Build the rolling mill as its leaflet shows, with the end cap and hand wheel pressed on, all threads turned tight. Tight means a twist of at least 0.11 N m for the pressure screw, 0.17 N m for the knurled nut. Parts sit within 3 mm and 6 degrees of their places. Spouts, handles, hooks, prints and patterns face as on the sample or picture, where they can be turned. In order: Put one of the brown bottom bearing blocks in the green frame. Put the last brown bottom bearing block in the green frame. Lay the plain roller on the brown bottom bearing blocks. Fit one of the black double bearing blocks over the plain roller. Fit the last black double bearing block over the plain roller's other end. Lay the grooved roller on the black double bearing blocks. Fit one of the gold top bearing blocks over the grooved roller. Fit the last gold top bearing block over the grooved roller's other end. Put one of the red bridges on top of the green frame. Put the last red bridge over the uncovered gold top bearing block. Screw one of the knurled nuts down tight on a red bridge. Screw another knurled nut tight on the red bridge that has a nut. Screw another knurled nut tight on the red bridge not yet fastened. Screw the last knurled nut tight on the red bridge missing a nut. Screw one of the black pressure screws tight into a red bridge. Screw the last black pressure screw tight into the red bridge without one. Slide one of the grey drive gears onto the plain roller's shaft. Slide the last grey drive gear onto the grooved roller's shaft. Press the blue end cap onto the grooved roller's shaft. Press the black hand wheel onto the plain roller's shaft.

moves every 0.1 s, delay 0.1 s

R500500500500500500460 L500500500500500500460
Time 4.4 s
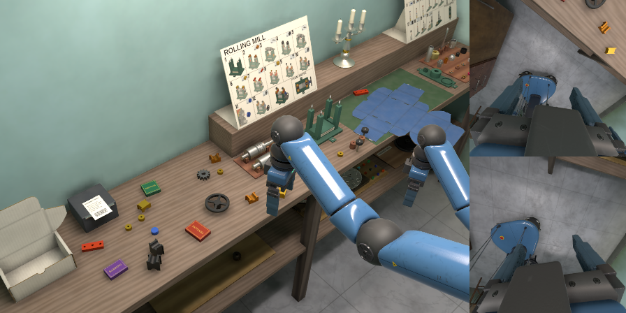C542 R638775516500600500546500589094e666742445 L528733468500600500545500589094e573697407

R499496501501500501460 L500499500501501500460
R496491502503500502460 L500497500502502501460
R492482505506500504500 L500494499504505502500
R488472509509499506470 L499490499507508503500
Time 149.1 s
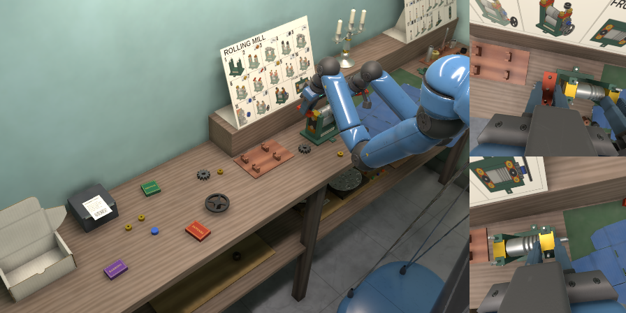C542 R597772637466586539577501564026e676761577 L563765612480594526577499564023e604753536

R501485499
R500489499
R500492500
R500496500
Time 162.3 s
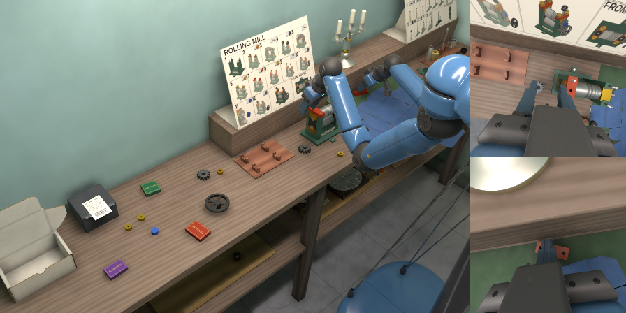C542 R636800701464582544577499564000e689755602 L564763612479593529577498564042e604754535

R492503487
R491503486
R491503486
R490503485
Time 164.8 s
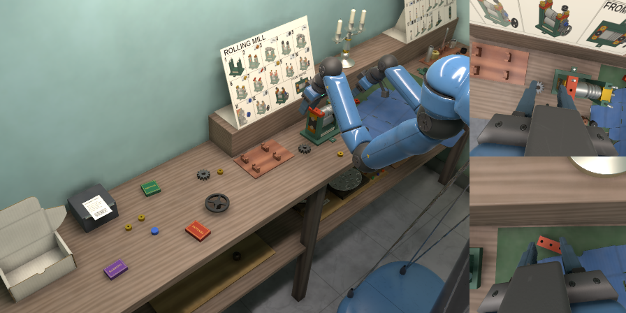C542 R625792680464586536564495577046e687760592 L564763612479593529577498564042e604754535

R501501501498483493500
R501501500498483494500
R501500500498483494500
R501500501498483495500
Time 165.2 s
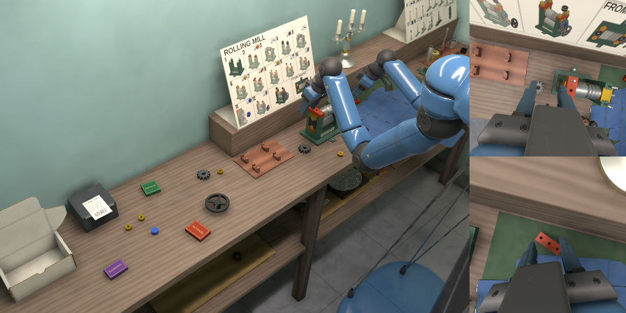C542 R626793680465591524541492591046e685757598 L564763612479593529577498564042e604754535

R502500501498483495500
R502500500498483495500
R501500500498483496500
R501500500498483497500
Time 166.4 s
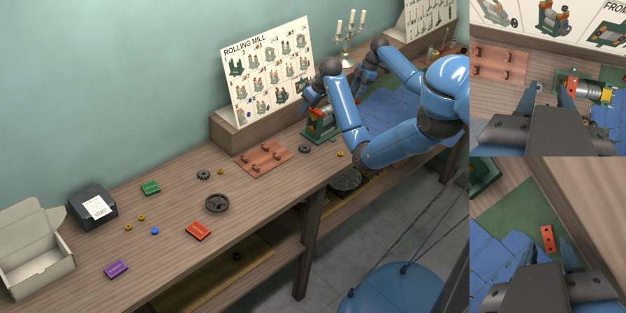C542 R627794681471595491470500595046e680743615 L564763612479593529577498564042e604754535

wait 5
R499500500
hold
hold
hold
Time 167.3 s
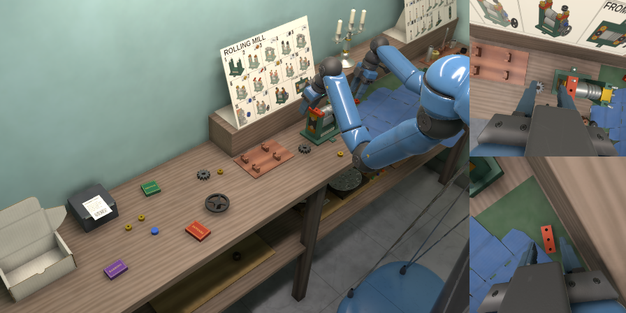C542 R627794681472595491469500595046e679743615 L564763612479593529577498564042e604754535

R500503500
R500507500500499500500
R499513500
R498517499500499500500
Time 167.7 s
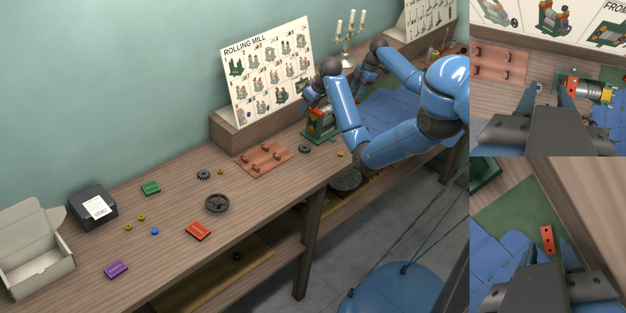C542 R627796681472595491468500595046e679743615 L564763612479593529577498564042e604754535

R498517499
R498514499
R499509499
R499505500
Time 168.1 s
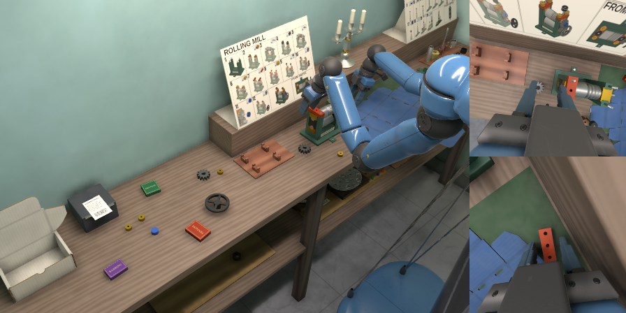C542 R626803681472595490467500595046e679742616 L564763612479593529577498564042e604754535

R500502500
hold
hold
R500501500500500500460
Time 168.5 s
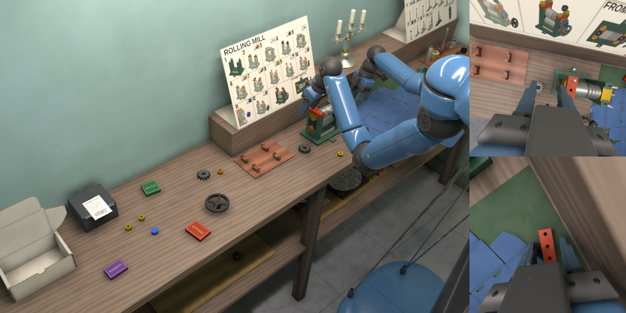C542 R626803681472595490467500595046e679742616 L564763612479593529577498564042e604754535

R500501500500500500460
R500501500500500500460
hold
R500502500501500500463
hold
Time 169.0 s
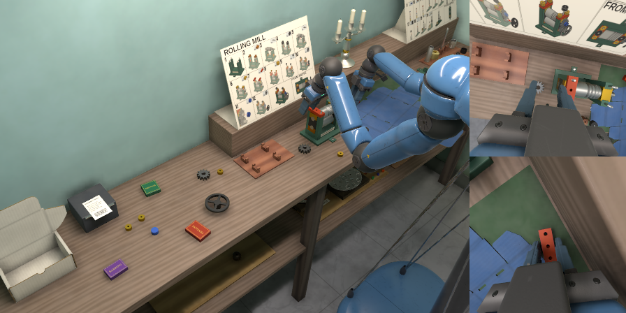C542 R626803681472595490467500595024e678742616 L564763612479593529577498564042e604754535

R500501500500500500500
R501498500
R501493500
R502483498500502500500
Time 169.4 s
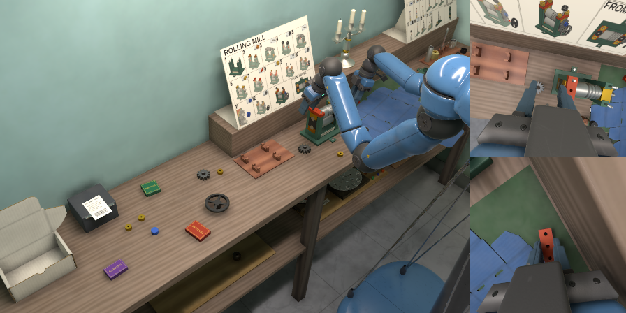C542 R626803681472596490467500595023e679742616 L564763612479593529577498564042e604754535

R503473494500504499500
R502467487500508499500
R501464481500512499500
R501464477500515499500
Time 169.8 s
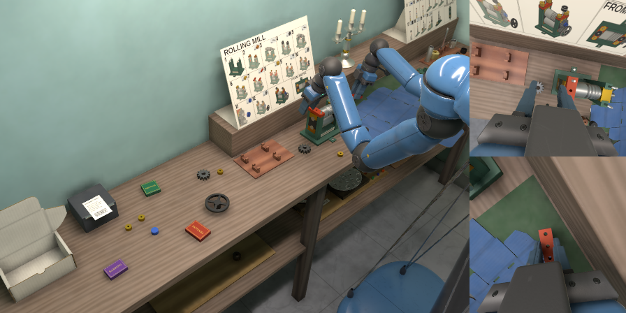C542 R627793678472596493474500597023e680746612 L564763612479593529577498564042e604754535

R501465476500516499500
R500467476501516500500
R499468477503516502500
R499470478505515504500
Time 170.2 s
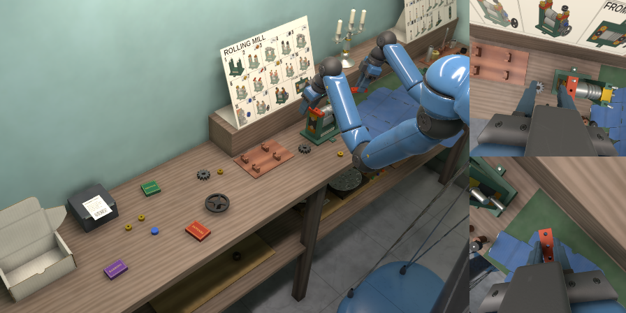C542 R627778668472596501498498600023e681752604 L564763612479593529577498564042e604754535

R499471480507514506500
R498473481507513507500
R496474480506514508500
R492479477504514508500
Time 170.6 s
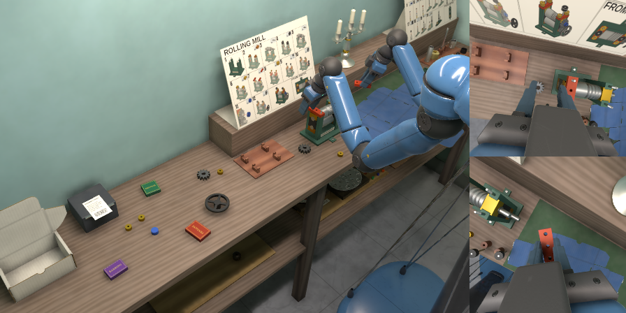C542 R627765659466593517521489597023e683757595 L564763612479593529577498564042e604754535

R487485474502514507500
R481492472499515505500
R476498472496516504500
R473503477494515502500
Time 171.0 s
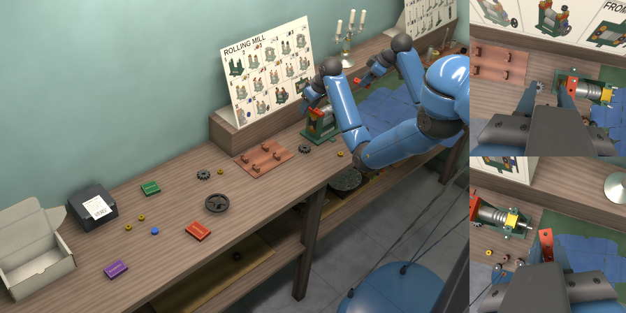C542 R621758648462588529543489589023e682760587 L564763612479593529577498564042e604754535

R471506483492515500500
R468508489492515498500
R467509493492514497500
R470508495493513496500
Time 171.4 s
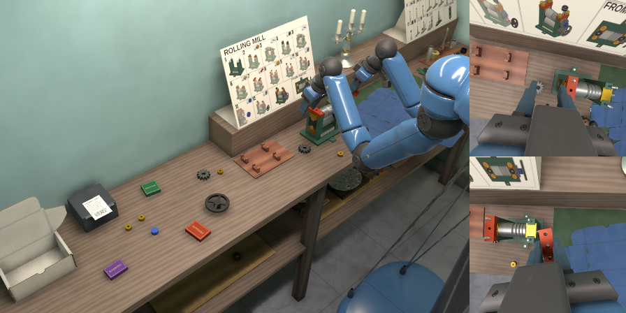C542 R608761640469591527564498577023e674758585 L564763612479593529577498564042e604754535

R475507496495511496500
R482505496496507497500
R490502498498504498500
R496500499499502499500
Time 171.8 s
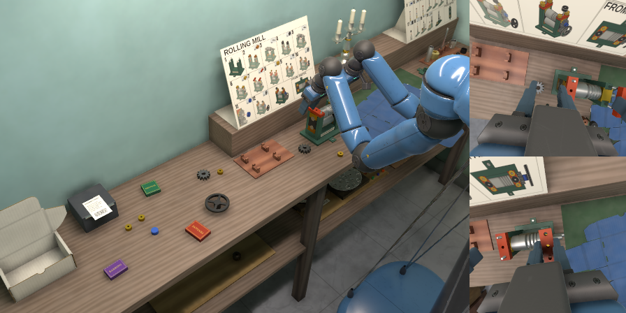C542 R596764638479595523575500566023e664752587 L564763612479593529577498564042e604754535

L501499500
hold
hold
R501500500
R501501500
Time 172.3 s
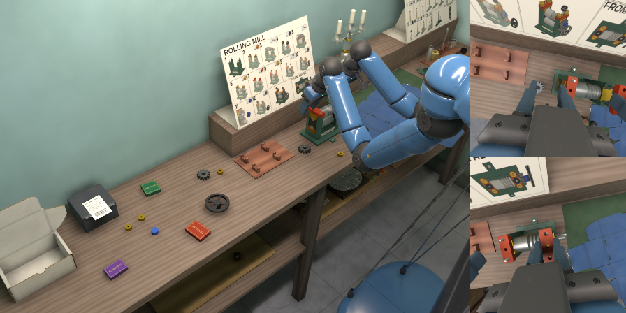C542 R595765638480595523577500564023e663751587 L564763612479593529577498564042e604754535

R501503500
R501505500
R501508500
R500510500
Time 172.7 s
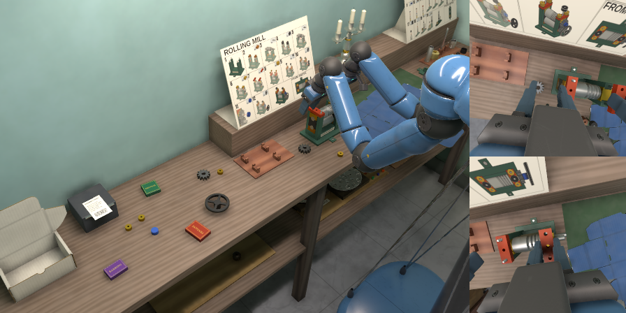C542 R596766638481595523577500564023e664752587 L564763612479593529577498564042e604754535

R500511500
R500510499
R501507499
R500503500
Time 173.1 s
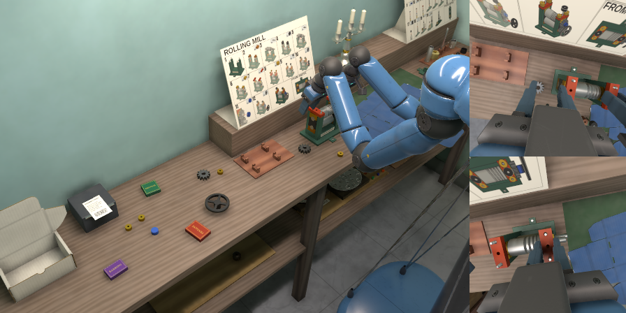C542 R596771638481595523577500564023e666753586 L564763612479593529577498564042e604754535

R500501500
hold
hold
R500501500500500500519
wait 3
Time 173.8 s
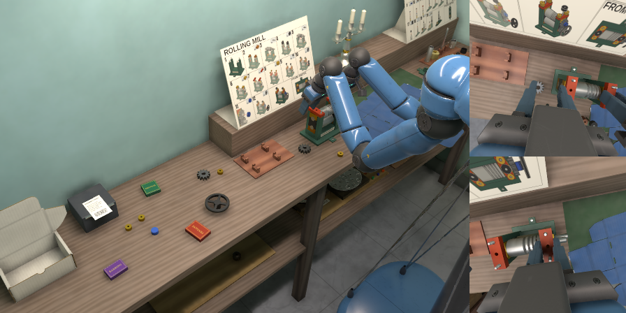C542 R596772638481595523577500564023e666754586 L564763612479593529577498564042e604754535

hold
hold
hold
hold
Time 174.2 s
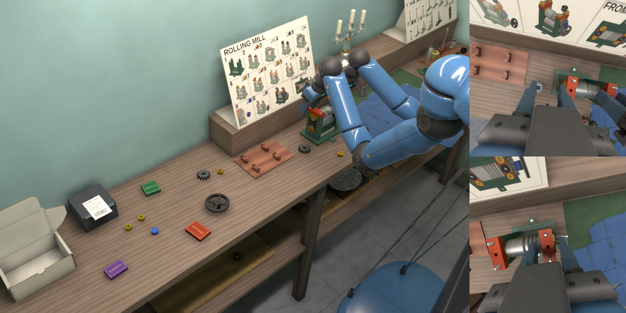C542 R596772638481595523577500564042e666754586 L564763612479593529577498564042e604754535

R500497500 L500501499500499499500
R500494500 L499503498500497498500
R503489500501499501500 L497507495499494497500
R509484500502498501500 L495512492498490495500
R519483500504496502500 L494516490498487494500
